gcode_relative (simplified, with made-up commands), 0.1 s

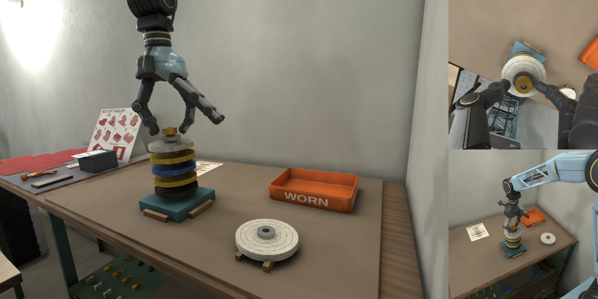R 631 111 220, 1 0 -100, 42 -91 0, 50, tips 0 -38 176, 30 123 159, 0 35 178, -30 124 157. Base. Camera 230 -311 278, 81 54 -22, 54 -84 -7

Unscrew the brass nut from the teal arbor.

G91 G1 X0.5 Y-0.9 Z0.0 A0.0 B0.0 C-0.5 S36.9
M100 (thumb) 0.0 3.2 0.0
M100 (middle) 0.0 -4.0 0.0
